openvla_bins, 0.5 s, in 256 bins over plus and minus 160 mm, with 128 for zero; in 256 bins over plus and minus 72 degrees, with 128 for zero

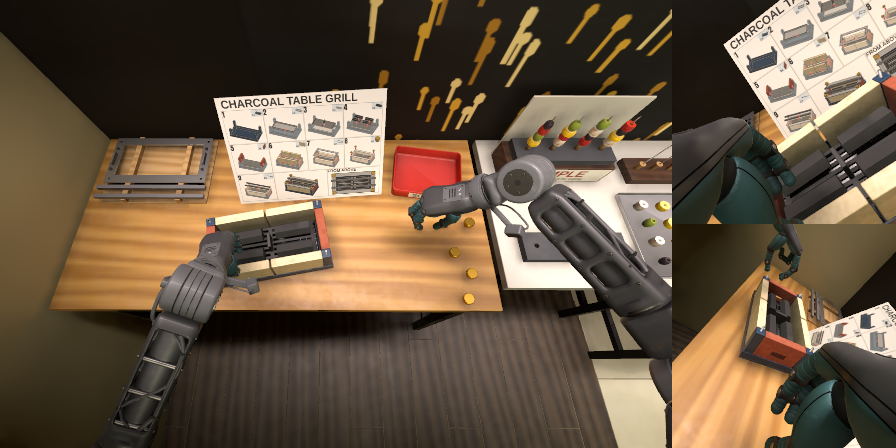R 207 0 691, 0 40 92, -98 -16 7, 20, tips 15 29 124, 24 65 125, 6 64 125, -10 40 66. L -223 80 688, -2 38 93, 19 91 -37, 31, tips 15 -23 124, 24 -69 126, 7 -70 126, -10 -40 66. Base. Head 0 66. Camera 824, 0 -40 -91

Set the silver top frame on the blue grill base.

128 128 128 128 128 128 53 128 128 128 128 128 128 128 128 128 128 128 128 128 128 128 128 128 128 83 128 128 128 128 128 128 128 128 128 128 128 128 127 145 121 128 128
